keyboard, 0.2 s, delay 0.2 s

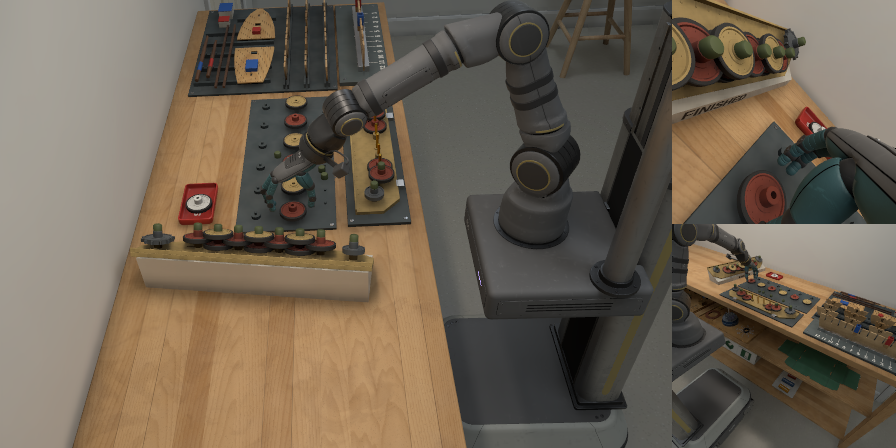R -114 815 939, 0 100 0, -100 0 -2, 60, tips 13 3 104, 20 76 105, 6 75 105. Base. Camera 1673, -2 68 73, 100 4 0

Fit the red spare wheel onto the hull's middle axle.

> f8
